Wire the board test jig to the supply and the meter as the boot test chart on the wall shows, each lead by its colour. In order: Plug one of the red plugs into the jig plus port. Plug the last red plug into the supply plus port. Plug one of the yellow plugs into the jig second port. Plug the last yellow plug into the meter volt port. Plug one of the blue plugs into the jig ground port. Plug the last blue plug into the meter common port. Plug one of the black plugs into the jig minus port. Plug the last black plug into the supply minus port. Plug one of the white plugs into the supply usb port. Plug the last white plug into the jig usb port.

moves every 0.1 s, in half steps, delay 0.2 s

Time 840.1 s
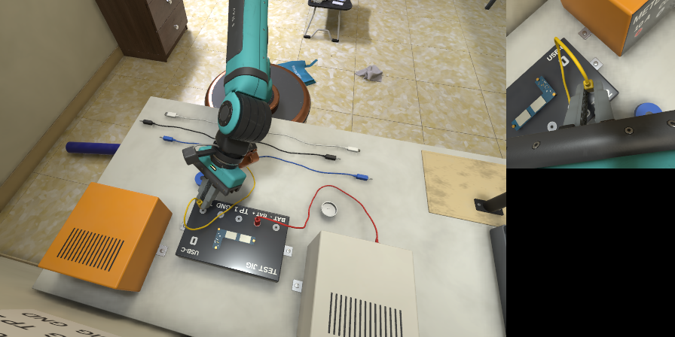C560 R464632299455577456430500572011

R499518502
R499522502
R499524502
R499528502
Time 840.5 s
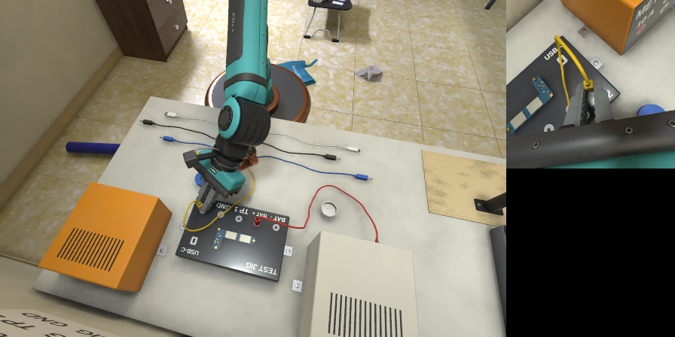C560 R464635299454577455430500572011

R499522502
R499518502
R499504502
R499496502
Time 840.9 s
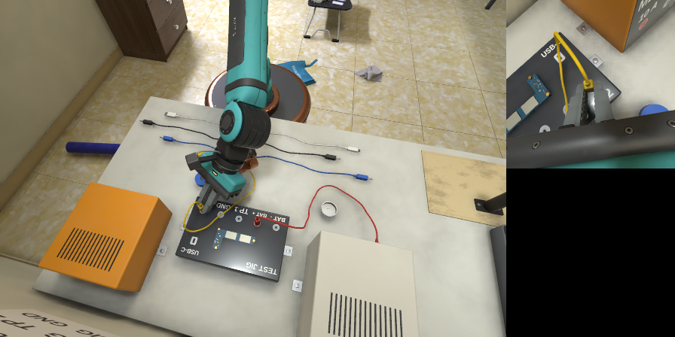C560 R464637299454576455430501572011

hold
hold
hold
R499496502500500500515
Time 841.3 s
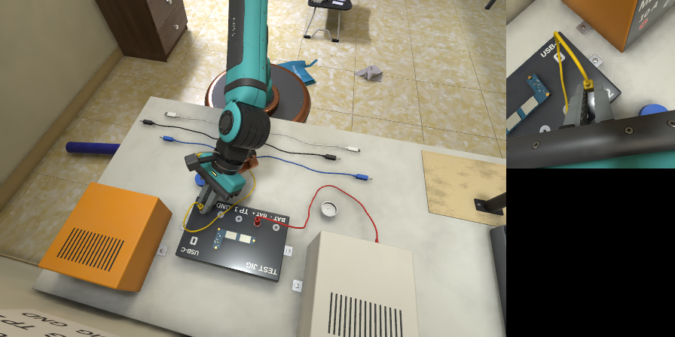C560 R464637299455577455430500572011

hold
hold
hold
R505484507
R513462515
